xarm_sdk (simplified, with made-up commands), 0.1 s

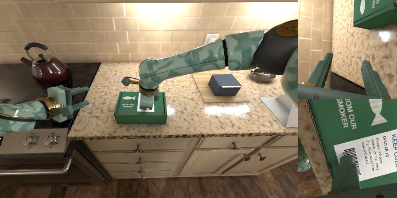R 493 20 86, 15 13 -98, 99 -4 15, 0. L 491 255 155, 81 -41 -43, -39 18 -90, 50. Base. Head 0 46. Camera 130 0 511, 70 0 -72, 0 -100 0
right.set_servo_cartesian([493.3, 20.0, 86.2, 171.6, -7.8, 89.0])
right.set_gripper_position(0)
left.set_servo_cartesian([491.3, 254.6, 155.5, -115.2, -0.9, -116.3])
left.set_gripper_position(388)
base.move(0.0, 0.0, 0.0)
head.move(0.0, 45.8)

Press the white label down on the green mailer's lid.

right.set_servo_cartesian([493.1, 20.1, 83.3, 171.7, -7.8, 89.1])
right.set_gripper_position(2)
left.set_servo_cartesian([491.7, 254.7, 155.2, -115.2, -0.9, -116.3])
base.move(-0.1, 0.2, 0.0)
